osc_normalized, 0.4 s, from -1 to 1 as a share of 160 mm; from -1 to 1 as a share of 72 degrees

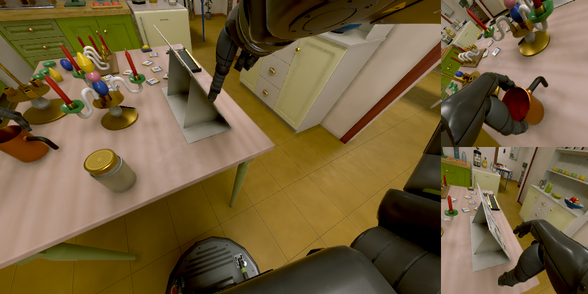R 408 -105 284, 35 23 -91, 86 -45 23, 91, tips 15 -6 124, 24 100 125, 6 99 125, -10 40 66, -22 39 59. L 573 468 87, 0 0 -100, -83 55 0, 66, tips 15 -6 125, 24 -87 126, 6 -87 125, -9 -40 61, -21 -39 55. Base. Camera 133 -21 422, 58 -21 -79, -28 -96 4

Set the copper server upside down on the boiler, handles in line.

[0.043, 0.183, 0.085, 0.256, 0.009, 0.060, -0.90, 0.000, 0.000, 0.000, 0.000, 0.000, 0.000, 0.000, 0.000, 0.000, 0.000, 0.000, 0.000, 0.000, 0.000, 0.000, -0.162, -0.192, 0.303, -0.135, 0.114, 0.082, -0.07, 0.000, 0.000, 0.000, 0.000, 0.000, 0.000, 0.000, 0.000, 0.000, -0.005, -0.005, -0.020, -0.005, -0.006, -0.016, 0.000, 0.000, 0.000]
